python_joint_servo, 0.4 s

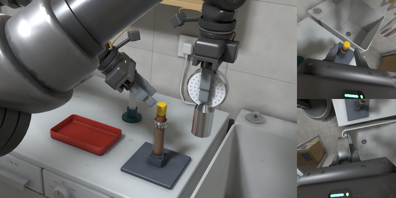R joints -34 141 34 107 -65 34 -133, 487 -388 304, 0 0 -100, 99 13 0, 24. L joints 97 -4 -101 88 -36 -19 -62, 556 -219 216, 39 -66 -64, -86 -51 0, 50. Torso joints 770. Base. Camera -125 -603 608, 77 44 -46, 52 -85 6
right.servo_j([-0.598, 2.458, 0.592, 1.866, -1.128, 0.596, -2.318])
right.gripper.move(0.024)
left.servo_j([1.698, -0.075, -1.761, 1.537, -0.626, -0.331, -1.078])
left.gripper.move(0.050)
torso.move(0.770)
base.move(0.000, 0.000, 0.000)

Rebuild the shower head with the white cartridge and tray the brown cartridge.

right.gripper.move(0.014)
left.servo_j([1.689, -0.084, -1.766, 1.515, -0.617, -0.326, -1.090])
